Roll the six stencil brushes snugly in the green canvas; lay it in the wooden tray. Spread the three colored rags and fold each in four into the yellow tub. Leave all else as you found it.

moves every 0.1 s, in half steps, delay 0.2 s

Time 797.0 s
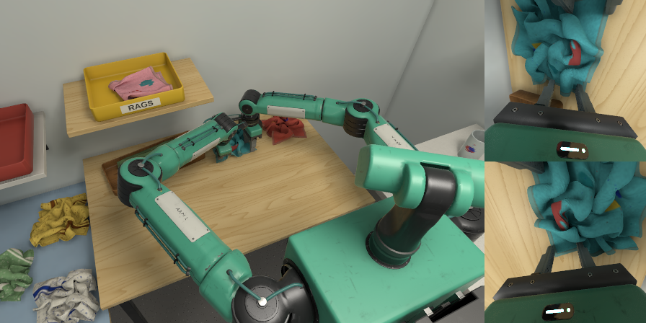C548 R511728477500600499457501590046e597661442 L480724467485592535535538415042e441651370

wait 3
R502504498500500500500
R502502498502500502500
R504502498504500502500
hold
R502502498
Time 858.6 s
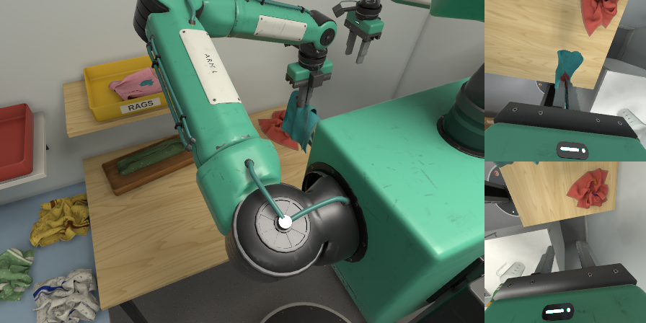C548 R590629477500600500462500592045e673577434 L547640433501600500592500538003e471556385

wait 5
L492482502
L482464509
L471446515
L465438518
L461436520e487478485
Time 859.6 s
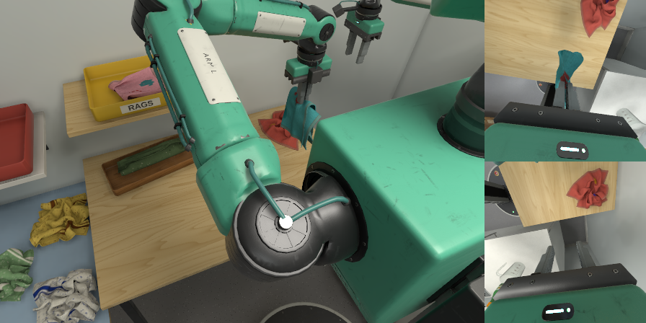C548 R590629477500600500462500592045e673577435 L545636434500600500592500538003e470555384

L461440522
L461446524
L457450526
L453454526
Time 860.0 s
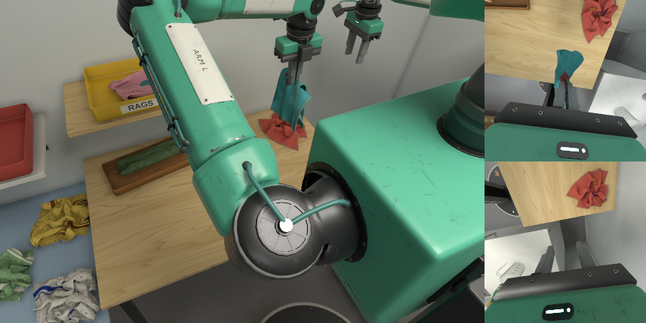C548 R590629477500600500462500592045e673577435 L537623439501600500592499538003e466550380

L451462526
L451468526
L451474526500500502500e498498498
L449478531
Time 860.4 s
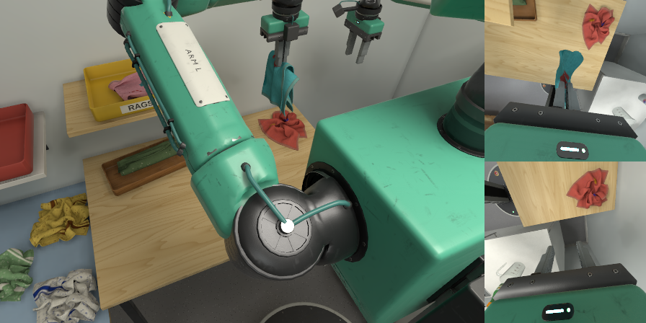C548 R590629477500600500462500592045e673577434 L528614446501600500592499538003e463549378

L446480535
L442482537
L440484537
L438484537e504510508
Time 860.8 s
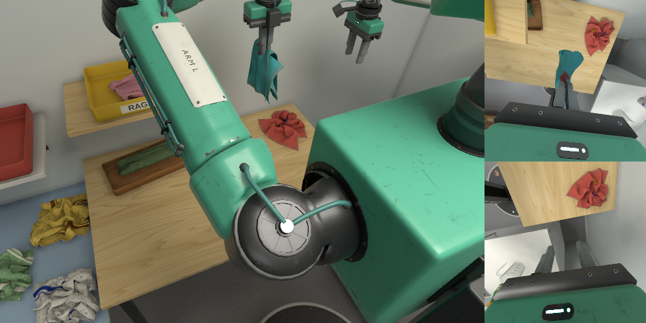C548 R590629477500600500462500592045e673577434 L517609453500600500592500538003e462549377

L436484537e508508510
L438486535e511512511
L437490531
L437492529
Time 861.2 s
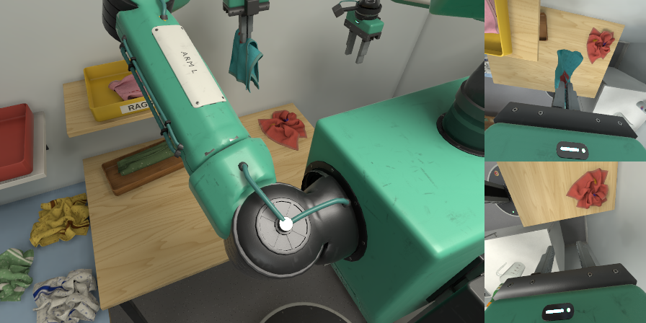C548 R590629477500600500462500592045e673577434 L504606462500600500592500538003e462550378

L435494525
L437500519
L435502513
L434506509
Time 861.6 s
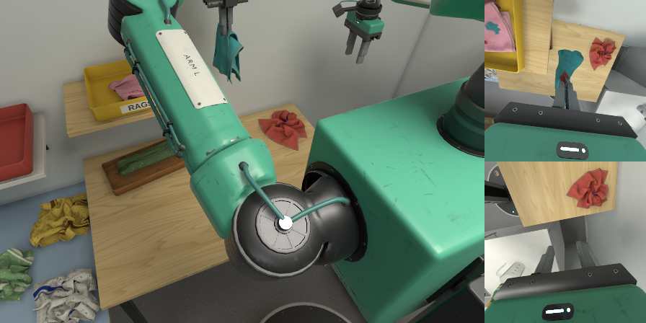C548 R590629477500600500462500592045e673577434 L490605469500600499592500538003e462554380

L432510505e500516506
L434514501
L440514499
L452512498
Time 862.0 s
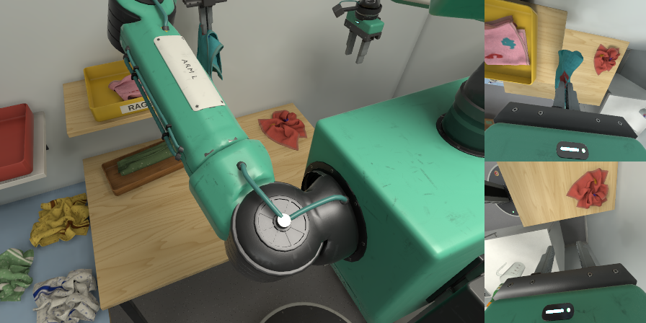C548 R590629477500600500462500592045e673577434 L476606473500600500592500538003e461557380

L466510496
L484504495
hold
L500496496
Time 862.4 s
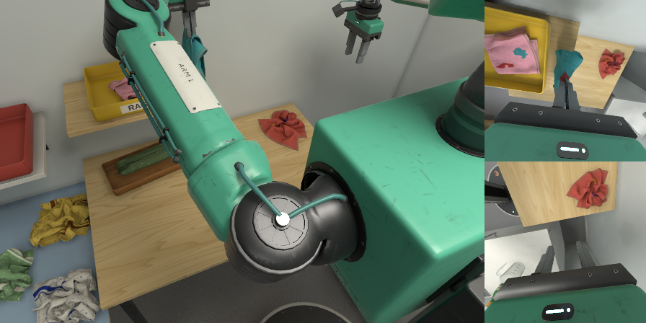C548 R590629477500600500462500592045e673577434 L466609473500600500592500538003e458560380

hold
hold
L492502492
L486504491
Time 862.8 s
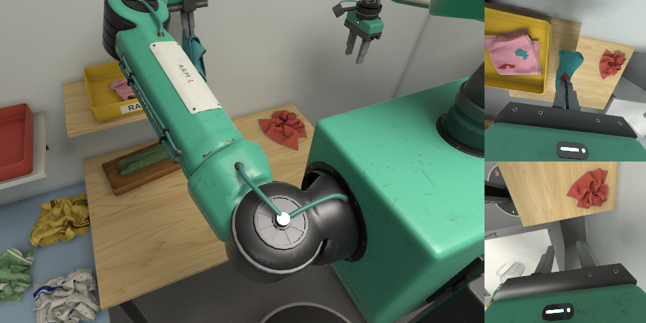C548 R590629477500600500462500592045e673577434 L465609473500600500592500538003e458560379

L477506487502500498500
L471506485502500496500
L469508486502500496500
L469508486
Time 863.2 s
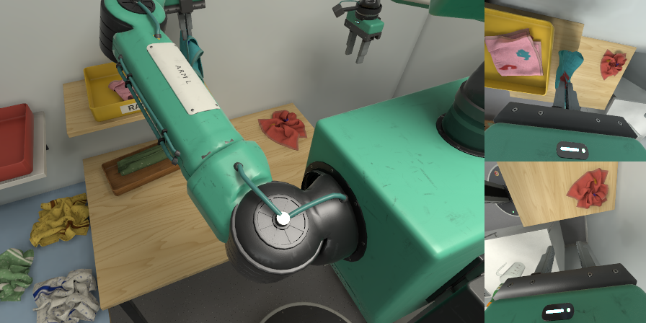C548 R590629477500600500462500592045e673577434 L463610473500600500592499538003e456560378

L471510485502500498500e492504498
L473510487502500496500e494504496
L473508485e492510496
L473510483502500498500e488514497
